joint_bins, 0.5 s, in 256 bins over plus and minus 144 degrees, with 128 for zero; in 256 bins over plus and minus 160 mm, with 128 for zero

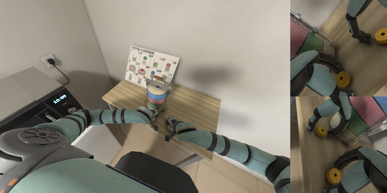R joints 45 35 -73 117 42 -86 90, 365 -24 16, 1 0 -100, 89 45 1, 46, tips 13 10 105, 20 69 106, 6 69 105. L joints 32 37 -58 119 41 -94 89, 387 87 15, 0 1 -100, -97 23 0, 46, tips 13 -10 105, 20 -69 106, 5 -68 105. Torso joints 354. Base. Head 20 47. Camera 83 27 593, 61 23 -75, 34 -94 -1

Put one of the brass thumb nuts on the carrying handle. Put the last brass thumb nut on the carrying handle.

128 128 128 128 128 128 128 111 128 132 128 128 123 128 128 123 128 128 128 128 128 128 128 128 111 128 123 128 128 133 128 128 133 128 128 128 128 128 128 128
